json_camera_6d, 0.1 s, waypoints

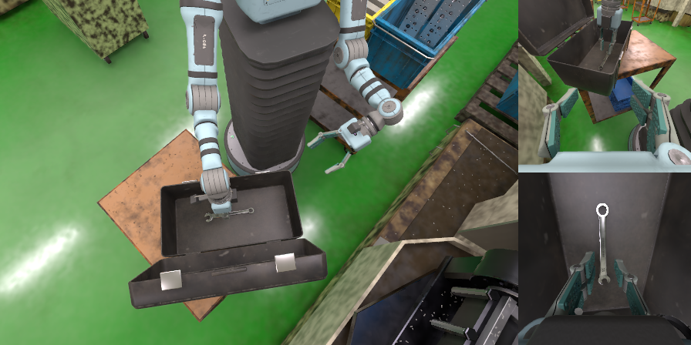R -111 124 862, 0 44 90, 14 89 -43, 33. L 192 -47 815, -77 54 33, -45 -84 31, 86. Camera 1670, 1 -35 -94
{"right": {"position": [-0.111, 0.124, 0.862], "rotation": [0.991, -0.121, 0.063, 0.136, 0.892, -0.432], "gripper": 0.033}, "left": {"position": [0.192, -0.047, 0.815], "rotation": [-0.447, -0.089, -0.890, -0.451, -0.837, 0.310], "gripper": 0.086}}

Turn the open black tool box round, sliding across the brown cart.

{"right": {"position": [-0.110, 0.114, 0.839], "rotation": [0.991, -0.123, 0.060, 0.137, 0.893, -0.428], "gripper": 0.033}, "left": {"position": [0.193, -0.047, 0.815], "rotation": [-0.448, -0.089, -0.890, -0.444, -0.841, 0.308], "gripper": 0.086}}
